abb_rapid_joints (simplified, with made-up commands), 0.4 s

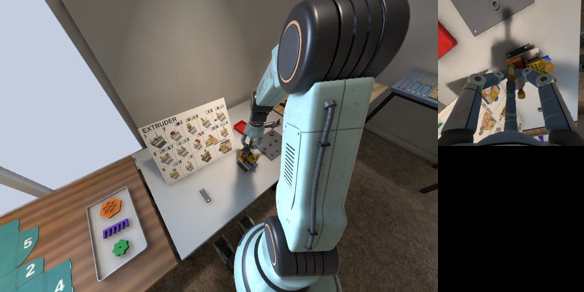R joints 35 14 119 8 38 -167, 320 -237 897, 1 -2 -100, -58 81 -2, 13, tips 0 -14 147, 13 8 147, -13 7 147. Torso joints 221. Base. Head -36 51. Camera 37 165 1463, 51 -37 -78, -59 -81 0
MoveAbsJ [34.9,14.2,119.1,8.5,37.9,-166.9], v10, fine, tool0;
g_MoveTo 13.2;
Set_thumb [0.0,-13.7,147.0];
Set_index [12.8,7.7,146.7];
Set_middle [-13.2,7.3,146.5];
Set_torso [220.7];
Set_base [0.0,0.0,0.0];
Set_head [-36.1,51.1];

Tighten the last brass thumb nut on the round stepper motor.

MoveAbsJ [34.9,14.2,119.1,8.5,37.9,-165.2], v10, fine, tool0;
g_MoveTo 0.0;
Set_thumb [0.0,-4.7,143.0];
Set_index [0.8,0.7,140.7];
Set_middle [-1.2,1.3,140.5];
Set_head [-36.0,51.1];
